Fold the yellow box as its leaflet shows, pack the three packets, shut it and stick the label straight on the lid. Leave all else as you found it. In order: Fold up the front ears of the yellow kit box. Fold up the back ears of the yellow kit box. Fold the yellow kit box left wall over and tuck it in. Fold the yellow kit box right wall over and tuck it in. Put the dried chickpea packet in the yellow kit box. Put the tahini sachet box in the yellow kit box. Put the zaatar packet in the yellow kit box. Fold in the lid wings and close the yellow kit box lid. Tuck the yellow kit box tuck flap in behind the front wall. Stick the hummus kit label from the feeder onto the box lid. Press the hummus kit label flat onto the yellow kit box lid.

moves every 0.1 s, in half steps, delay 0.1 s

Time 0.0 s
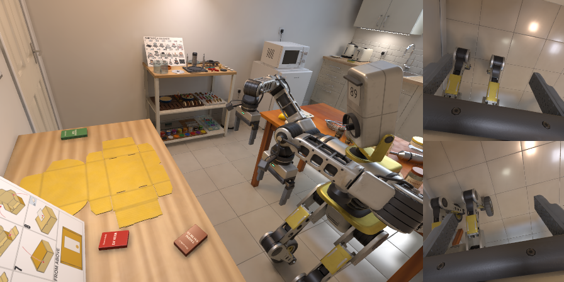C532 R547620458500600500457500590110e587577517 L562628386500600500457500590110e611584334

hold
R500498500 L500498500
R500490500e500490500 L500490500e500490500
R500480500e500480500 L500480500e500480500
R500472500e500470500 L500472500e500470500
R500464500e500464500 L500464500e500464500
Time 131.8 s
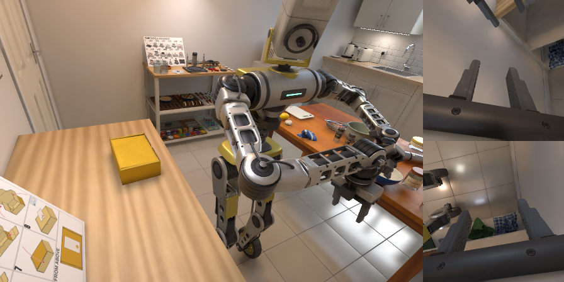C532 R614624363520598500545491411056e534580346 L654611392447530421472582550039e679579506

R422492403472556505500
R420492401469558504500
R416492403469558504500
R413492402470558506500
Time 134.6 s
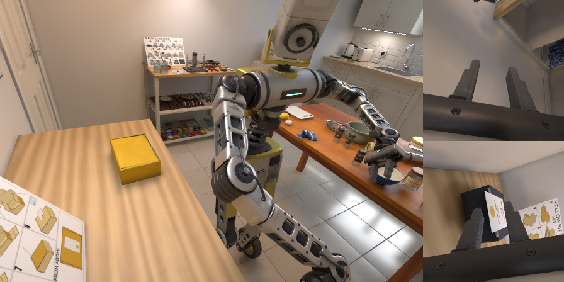C532 R540631280429516431481402496030e523586346 L654611392447531421472582550039e679578506

R472510495
R470508495
R472508495e480494498
R472506496499500498470e481492497
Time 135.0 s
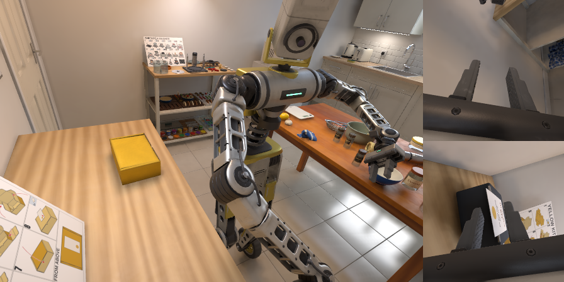C532 R534634279429511430487401498030e521588347 L654611392447531421472582550039e679578506

R484502498
R494500500500500500500
R500502500
hold
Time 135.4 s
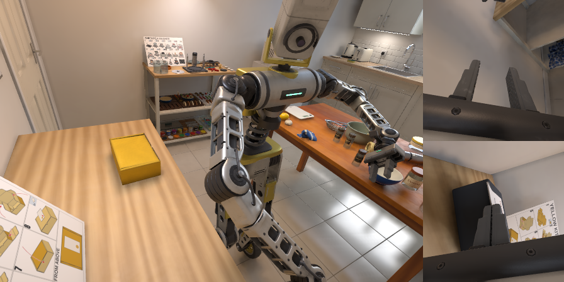C532 R530634278429511430486401498000e518587347 L654611392447530421472582550039e679578506

hold
R504482500
R510460502
R515448505
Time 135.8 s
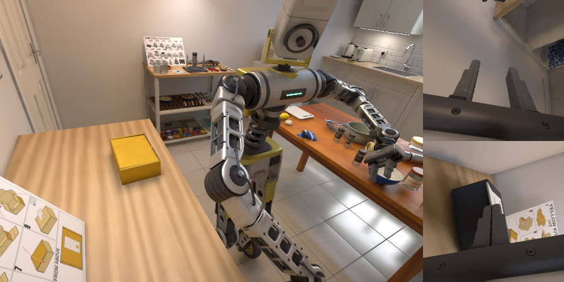C532 R530633278429511430487401498000e517586346 L654611392447531421472582550039e679579506

R516450508500498500500
R526454515500486500500
R537458526500472500500
R554466545498456501500e457466496
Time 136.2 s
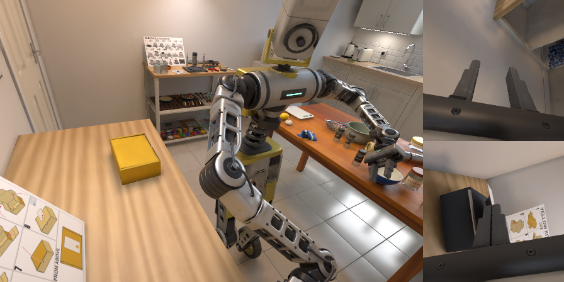C532 R534622280433512427486401497000e513580345 L654611392447530421472582550039e679579506

R569472560498442501500
R575474566500438500500
R577474570500438500500
R578474571500436500500e468472502
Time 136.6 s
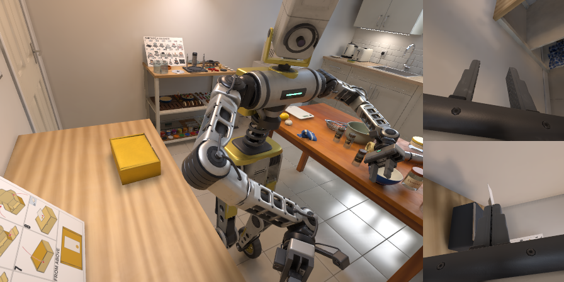C532 R548615292467511406488401492000e504573344 L654611392447530421472582550039e679579506

R579474573500436500500
R579474575500436500500
R580474577500436500500
R579474580500436500500
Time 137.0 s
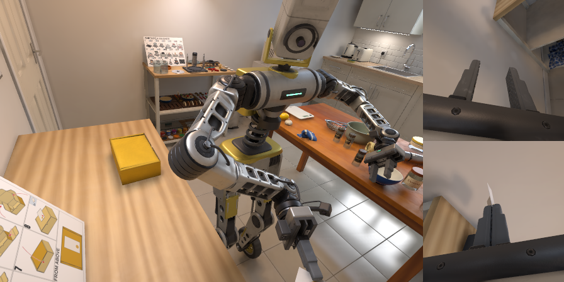C532 R566609309515512402493401487000e497568345 L654611392447530421472582550039e679579506

R580474581498436501500
R578474582498436501500
R576474583500436500500e467494514
R572476585500436500500e469496513
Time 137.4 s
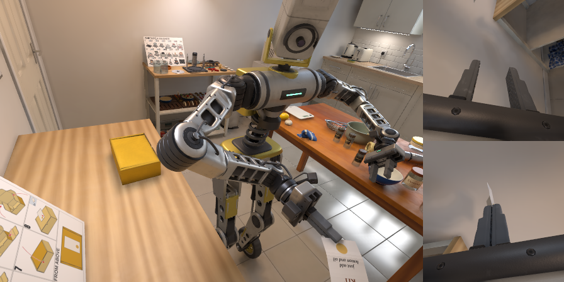C532 R583603327559511420500401486000e491565347 L654611392447530421472582550039e679579506

R566478581500440500500
R554482566500452500500
R539486547500464500500
R521494524500480500500
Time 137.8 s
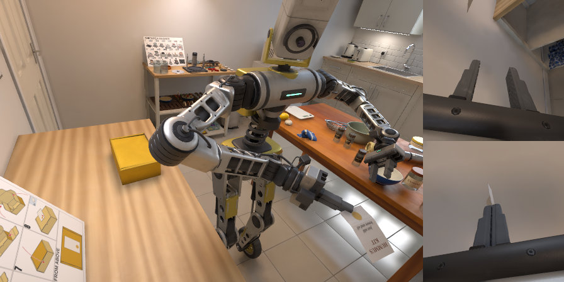C532 R597598344587511451506401487000e487563349 L654611392447530421472582550039e679579506

hold
R500500500
hold
B499500499
B491500496
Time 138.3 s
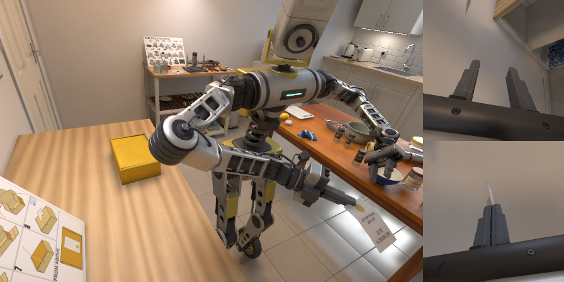C532 R600597347591511459507401488000e487563349 L654611392447531421472582550039e679579506

B477500491
B463501485
B452501479
B446501477
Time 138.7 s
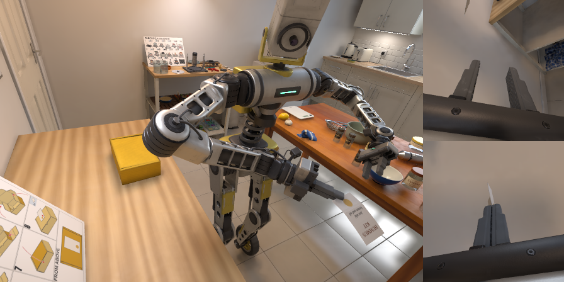C532 R592598354589511457507401488000e480563359 L648612397445531422473582551039e676579510

B446501477
B452501480
B463501484
R503502497 B477500490
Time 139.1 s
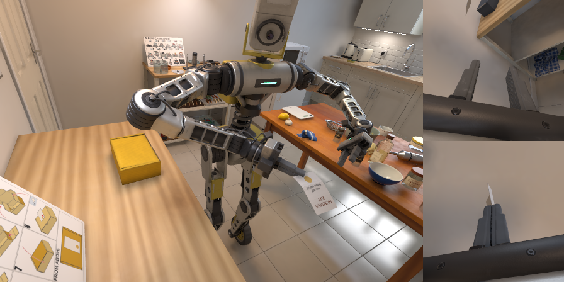C532 R574597373586511451505401487000e463563385 L633611413440530426477582553039e669579523

B491500495
B500500495
B502500489
B501500482
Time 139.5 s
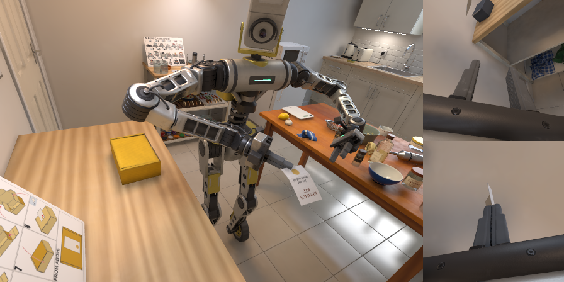C532 R570597378585511448505401487000e458563393 L629611416438530428478582553039e667579526

B500500474
B500500467
R499500498 L499500498 B499500460
R497500499 B499500454
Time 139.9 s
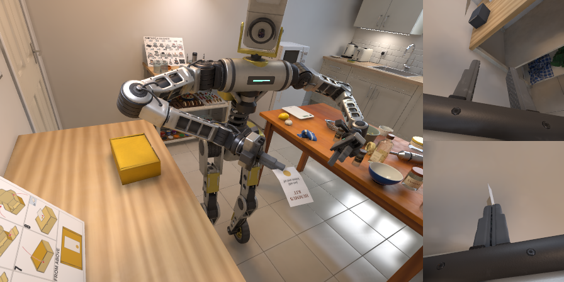C532 R560597376580511441504401487000e448563403 L622611408432531434483582555039e671579512

B500500447
B500500442
L499500498 B500500437
B500500433
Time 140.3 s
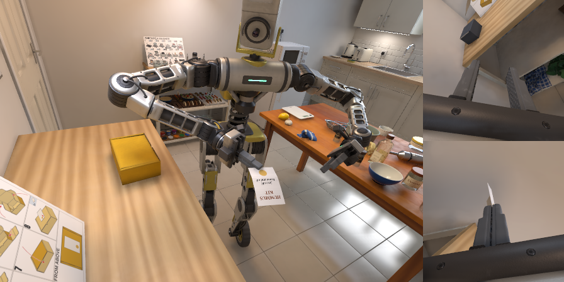C532 R543597375570511430502401486000e438563416 L609611398423531444491582557039e673579496

B500500429
B500500425
B500500422
R498500501 B500500421
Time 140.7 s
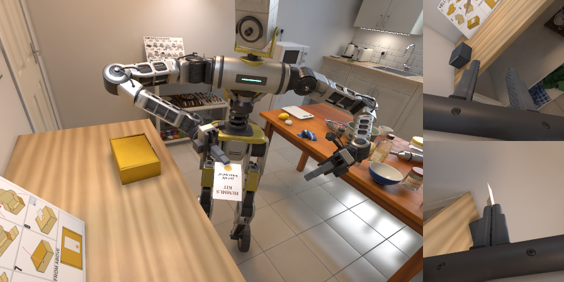C532 R518597378554511416499401486000e425563442 L588611386412530462504582558039e672579468

B500500420
B500500419
B500500418
B500500419
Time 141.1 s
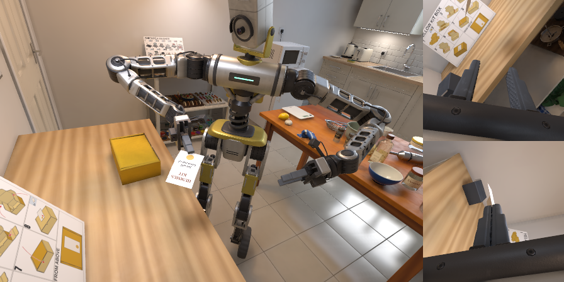C532 R492597388531511406496401487000e417563473 L561611379406530485518582555039e663579437

B500500421
L500500500 B500500423
B500500425
B500500428
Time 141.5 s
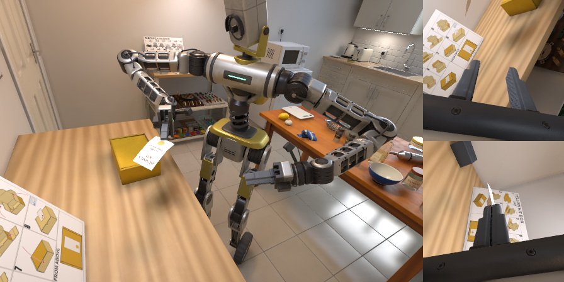C532 R469597405507511401493401488000e417563505 L534611378405531509531582549039e646579410

B500500432
B500500437
B500500443
R501500497 B500500448
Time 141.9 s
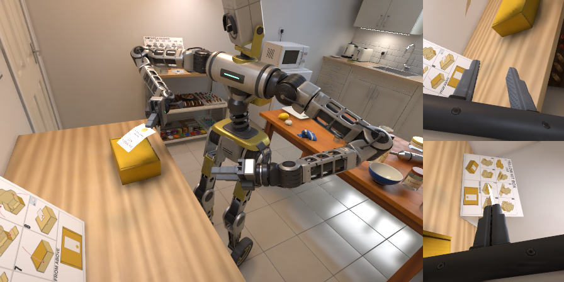C532 R453597423486511402490401490000e424563532 L511611383409531529540582541039e628579390

B500500453
B500500460
L502500499 B500500467
B500500474
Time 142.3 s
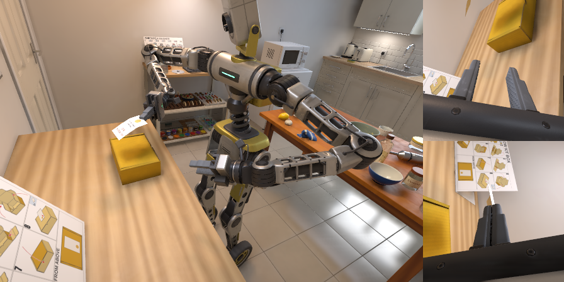C532 R444597437472511405489401492000e431563549 L496611389414531542546582535039e612579379

B500500481
B500500488
R501500497 L502500499
hold
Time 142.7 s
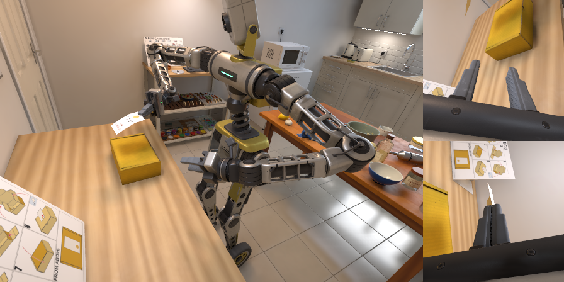C532 R441597443466511407488401492000e435563556 L490611393417531547548582532039e605579375

hold
hold
hold
R498516505 L485500515517500484461e481508491
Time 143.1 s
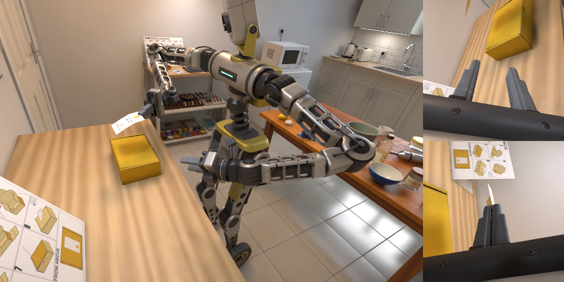C532 R442597443466511407488401492000e435563555 L490611392417530547548582532039e606579375

R494534511500502500500 L468498533534498468500e459526485
R488554518500504500500 L456496540543498458500e446544486
R486568523500506500500 L456498545548496454500e434548487
R487572525500506500500 L456498545548496454500e429540486
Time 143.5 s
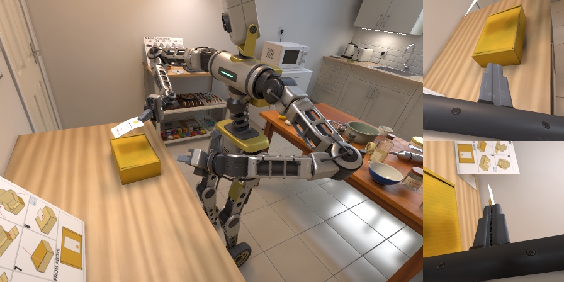C532 R440606446464511408488401493000e436566556 L483611400425537555565557550000e598584373

R490568522500506500500 L456496545548496454500
R490554517 L454492545550496453500
R492540512500502500500 L455492547550496453500
R495522509500502500500 L457492546550498453500
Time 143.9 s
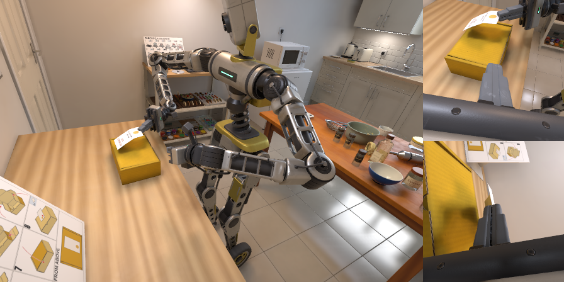C532 R437620450460511409488401493000e437573556 L473610410437539568576509565000e582592371

R499506503 L456492545550498453500
L454492545548496454500
L454492545544494455500e433510506
L452496542522484454500
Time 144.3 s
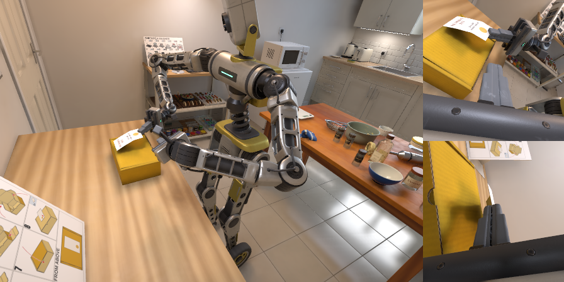C532 R437622451460511409488401493000e437575556 L462608422450531581566454559000e561598372

L448502537496472450500
L448504537481466449500
L450506536475464450500
L451506534475464450500
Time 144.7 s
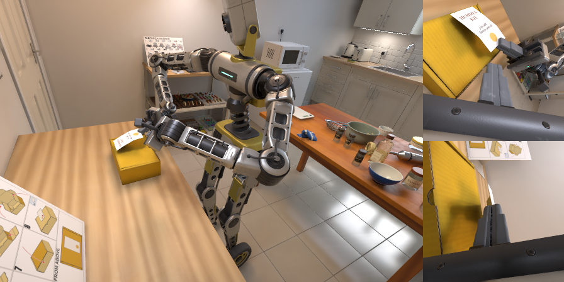C532 R437621451460511409488401493000e437575556 L452609429449554567535442573000e550591370

L452504531475462450500
L453502533474462448500
L456502534474462448500
L456502534474464448500
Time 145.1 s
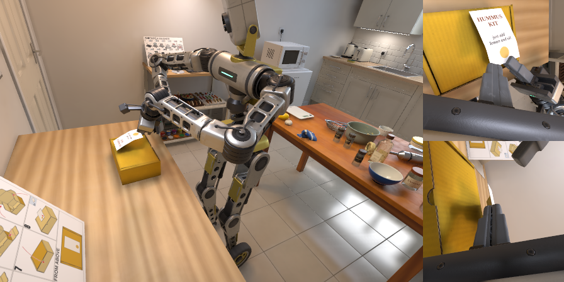C532 R437621451460511409488401493000e437575556 L441610437461583540492453588000e526578375

L457500533475464450500
L464498533477468455500
L471498529480474463500
L484498518488484477500
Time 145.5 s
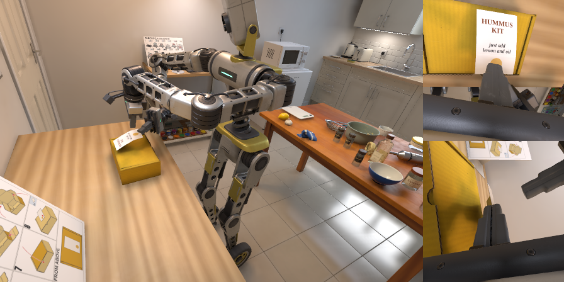C532 R437622451460511409488401493000e437575556 L433610444487598516456480588000e503566395

hold
L499500498
hold
hold
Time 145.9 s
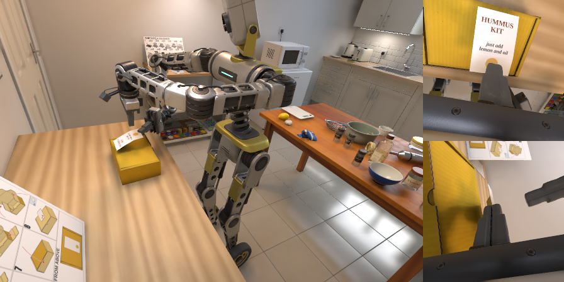C532 R437621451460511409488401493000e437575556 L431610445493599512451486586000e498563404

L500500500500500500500
R502506499
R506520500
R508532499e497516482
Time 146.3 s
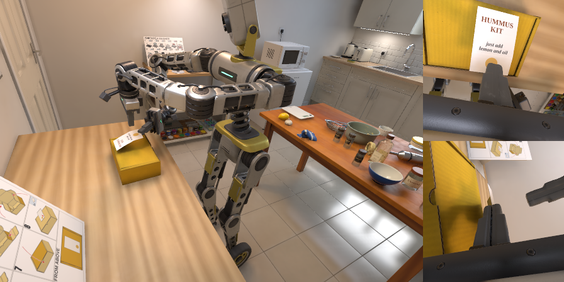C532 R437623451460511409488401493000e437575556 L431610445493599512451486586000e498563404

R508536499e498518479
R509536501e503524486
R511534500e509532496
R506526500500502500500e508526499
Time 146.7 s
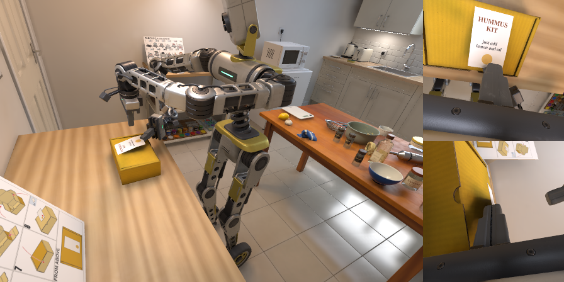C532 R439630451460511409488401493000e437579553 L431610445493599512451486586000e498563404

R503512501e504512498
Re501502502
R500500500
hold
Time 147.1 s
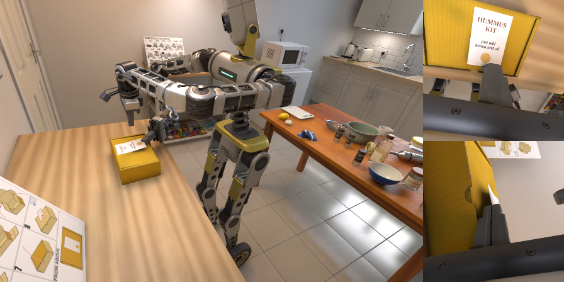C532 R440633451459511409488401494000e438583553 L431610445493599512451486586000e498563404

R503500501 L495508498
R508500503 L487528495
R509500505 L478548490503500501500
L471564484503500503500
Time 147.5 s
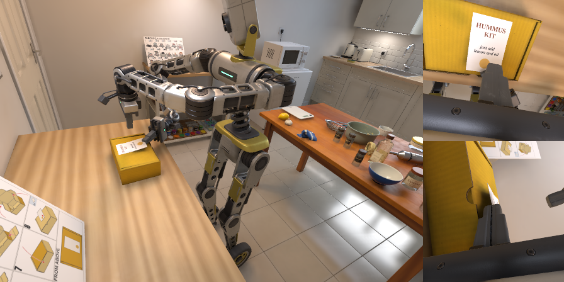C532 R441633451459511409488401493000e439583553 L429614445493599512451486586000e497564405

L471568482503500503500
R500500500 L472562486
L478550490
L490534496501500502500
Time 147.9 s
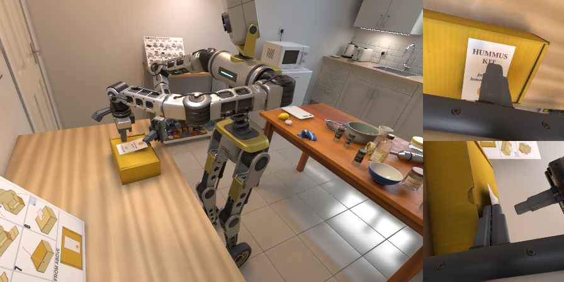C532 R441633451459511409488401493000e439583553 L423628441492599515451483586000e496571410

L497524497
L498522496
L498522501
L498520501
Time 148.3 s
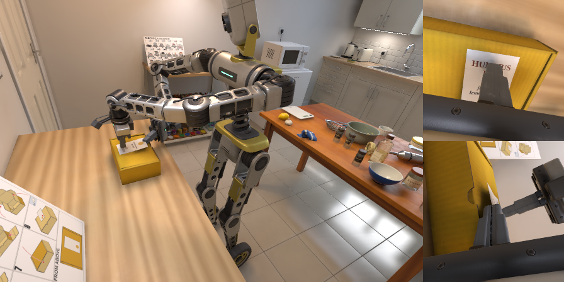C532 R441633451459511409488401493000e439583553 L422634440492599515451483586000e496574413

L500516500
hold
hold
R500498500500500500512
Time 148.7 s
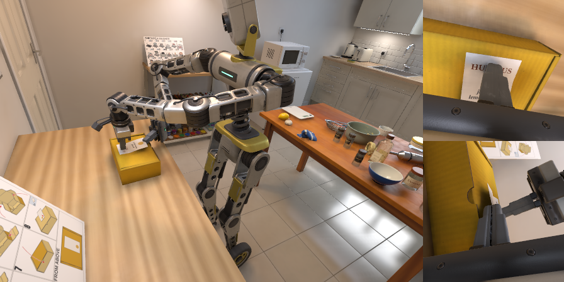C532 R441633451459511410488401493000e439583553 L422635441491598515452483586000e496575414

R500494500
hold
R503502503
R517500510
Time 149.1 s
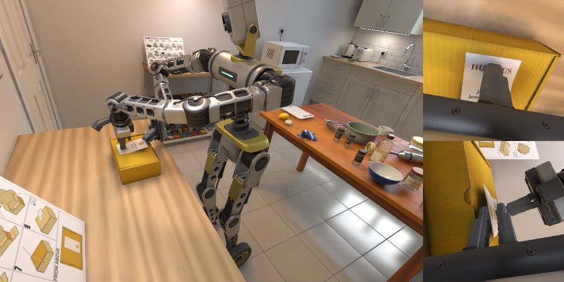C532 R441632451459511410489401494012e439583553 L422636441491598515452483586000e496575414

R531500522501498497500
R534498534501488497500
R529492538500476500500
R525492539498472501500e520470559
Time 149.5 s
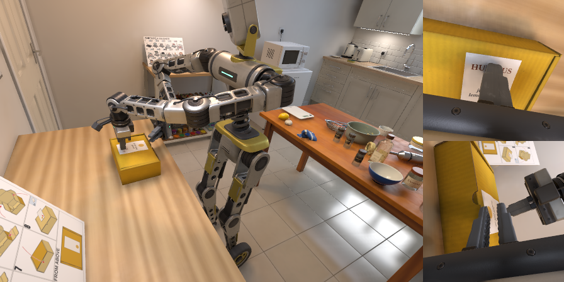C532 R447631457465511407488401492012e440582558 L422635441491598515452483586000e496575414

R521492539498474501540e523472555 L503504501
R512488543500474500540e528468557 L510494504
R502480547500474500539e532460560 L520484511e509488470
R500476556500470500500 L528484514e509490466
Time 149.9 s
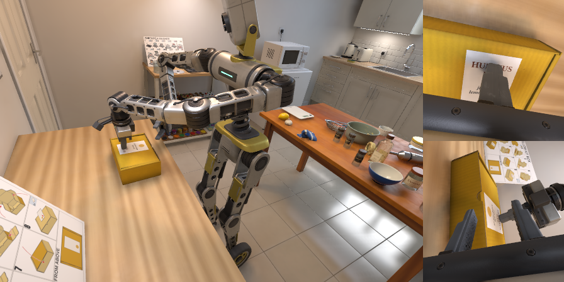C532 R451628466484511402490401491052e446575570 L423635441491599515452483586000e497575412

R500476563500468500500 L531492517
R501480558500472500500 L526504515
R500484548500476500500 L519512509
R501490528499484498500 L511516506
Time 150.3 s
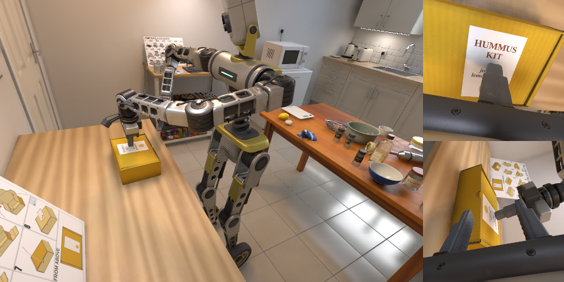C532 R451624479505511401493401488060e454565582 L429634445491599515451483586000e499575406

R501498508 L505518502
L501512502
L501506502
L509494505
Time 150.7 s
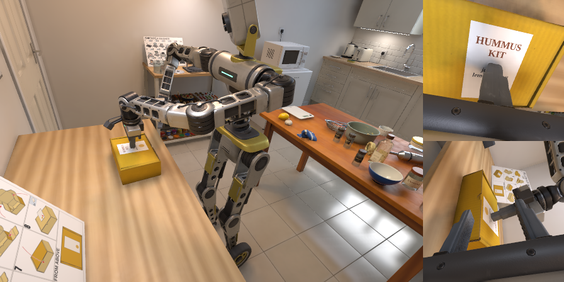C532 R451623481510511401493401488060e456564584 L430636445491598515451483586000e500576405

L520480511
L529480516
L534492518
L526506515
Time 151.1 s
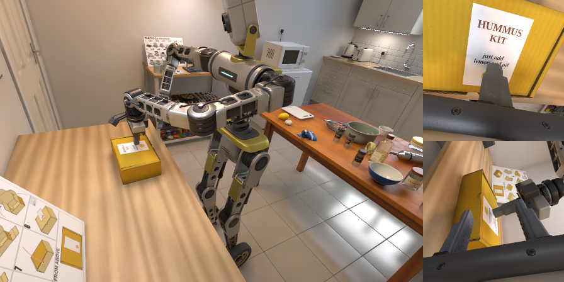C532 R451623481510511401493401488060e456564584 L435633448491599515452483586000e501575402

L517514510
L509518507
L503518503
L500512500
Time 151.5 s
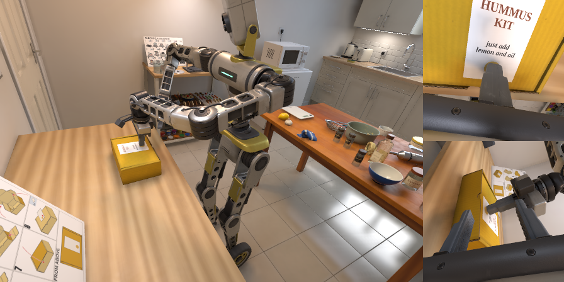C532 R451623481510511401493401488060e456564584 L439636450491599515451483586000e502577400

L500504500
L499482498
L496454495500500500540
L498426490500500500540e495460489
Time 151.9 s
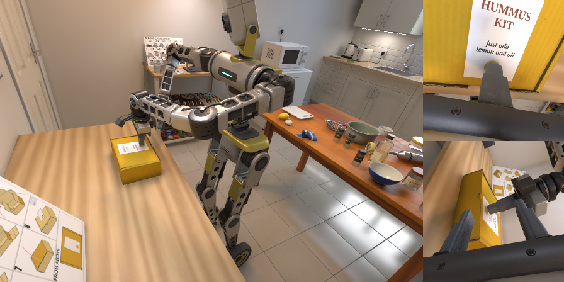C532 R451623481510511401493401488060e456564584 L438633450491599515451483586001e502577400

L501410482499500498540e495448487
L505404476497500497540e498446486
L508408473497502497540e504450483
L509424475497502499520
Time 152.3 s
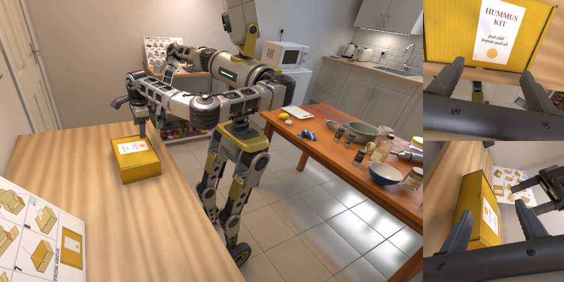C532 R451623481510511401493401488060e456564584 L439614445492599513451485586094e502567397

L506444482497500499500
L503470492
hold
L499500498
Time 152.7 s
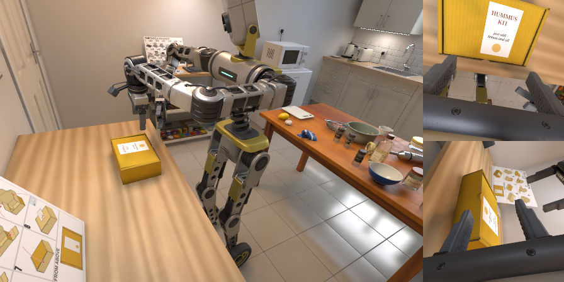C532 R451623481510511401493401488060e456564584 L440603442493599512452486586100e503560395

hold
hold
hold
hold
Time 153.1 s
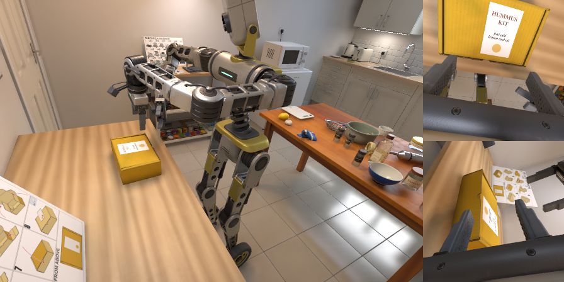C532 R451623481510511401493401488060e456564584 L440603442493599512452486586100e503560395

hold
hold
hold
hold
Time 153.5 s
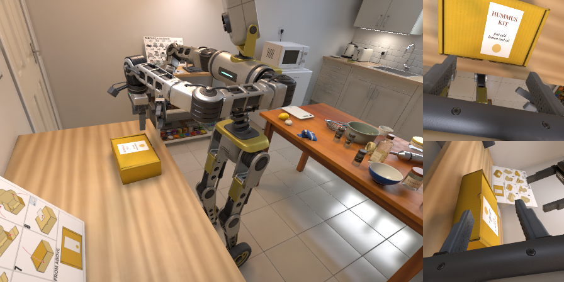C532 R451623481510511401493401488060e456564584 L440603442493599512452486586100e503560395

done
